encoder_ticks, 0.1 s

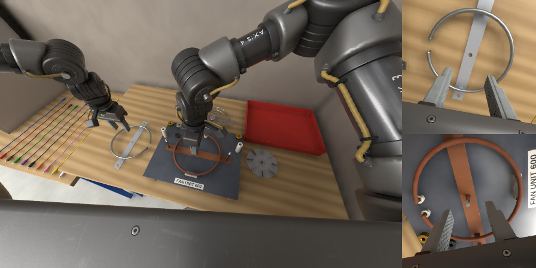R joints 113 -7 -105 113 -65 14 130, 373 35 148, -1 -1 -100, -98 18 0, 48. L joints 118 50 -128 118 -68 8 -35, 456 366 124, 1 -1 -100, 15 99 0, 48. Torso joints 749. Base. Head 3 55. Camera 121 6 584, 57 3 -82, 5 -100 0
3332,1967,849,3331,1313,2212,3530,48,3390,2618,596,3388,1274,2142,1647,48,749,0,0,2048,2082,2675

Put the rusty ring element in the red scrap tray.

3333,1968,851,3332,1313,2212,3530,48,3311,2629,615,3370,1285,2083,1604,48,748,0,0,2048,2082,2675
